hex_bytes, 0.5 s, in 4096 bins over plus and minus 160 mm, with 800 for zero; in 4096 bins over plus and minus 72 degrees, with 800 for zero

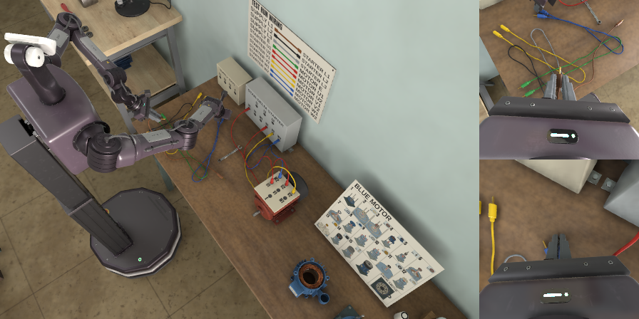R -84 1504 1095, 16 88 45, 94 0 -33, 2. L -379 1365 980, 56 83 3, 5 0 -100, 11. Base. Camera 1520, 0 87 49, 100 0 0

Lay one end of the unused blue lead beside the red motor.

85480874B7FD7FE806FFF800800800800800800FEE800800800
